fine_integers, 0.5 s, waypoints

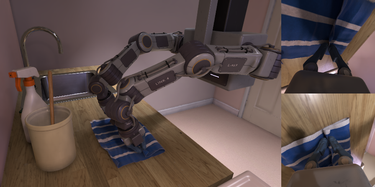R 430 -114 25, -42 0 -91, -91 0 42, 2. L 432 114 24, -42 0 -91, -91 0 42, 2. Base. Camera 679 550 440, -44 -80 -39, -88 47 3
42951,-11362,2452,19775,-19779,-4373,166,43210,11374,2414,19773,-19845,-4417,178,0,0,0

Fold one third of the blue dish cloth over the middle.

42858,-11334,2425,19821,-19866,-4287,1666,43262,11454,2422,19817,-19918,-4365,1678,-17,-43,0
